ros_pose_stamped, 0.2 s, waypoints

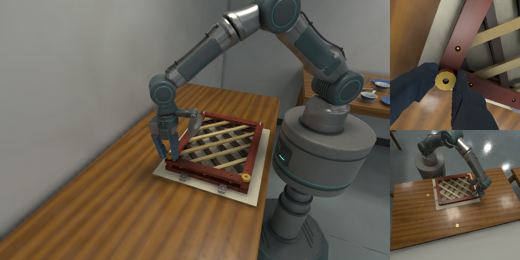R 636 161 76, -10 3 -100, -96 27 10, 26. Base. Camera 585 742 576, -3 -83 -56, -100 3 2
pose: {position: {x: 0.6362, y: 0.1606, z: 0.0755}, orientation: {x: 0.604, y: -0.796, z: -0.040, w: 0.030}}
gripper: {position: 0.0260}
base: {forward: 0.0000, left: 0.0000, turn_left: 0.000}

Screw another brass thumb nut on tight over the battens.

pose: {position: {x: 0.6416, y: 0.1675, z: 0.0753}, orientation: {x: 0.389, y: -0.920, z: -0.046, w: 0.020}}
gripper: {position: 0.0170}
base: {forward: 0.0000, left: 0.0001, turn_left: 0.000}
